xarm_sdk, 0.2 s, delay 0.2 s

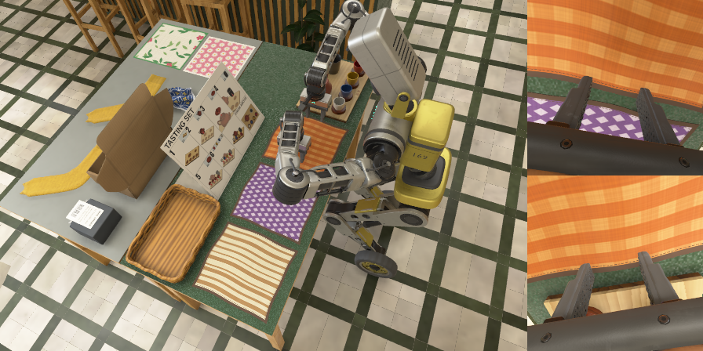R 337 -48 45, 0 0 -100, 100 -3 0, 50. L 343 158 44, 0 1 -100, -100 3 0, 50. Base. Camera 34 868 1186, 29 -44 -85, -91 -40 -10
right.set_servo_cartesian([336.6, -48.3, 44.8, -179.9, -0.1, 88.5])
right.set_gripper_position(387)
left.set_servo_cartesian([342.8, 158.2, 44.3, 180.0, 0.3, -91.9])
left.set_gripper_position(386)
base.move(0.0, 0.0, 0.0)

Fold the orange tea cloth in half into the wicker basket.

right.set_servo_cartesian([335.8, -47.9, 23.8, -180.3, 0.2, 88.5])
left.set_servo_cartesian([342.3, 158.2, 22.8, 179.8, 0.4, -92.1])
base.move(-0.2, 0.0, 0.0)
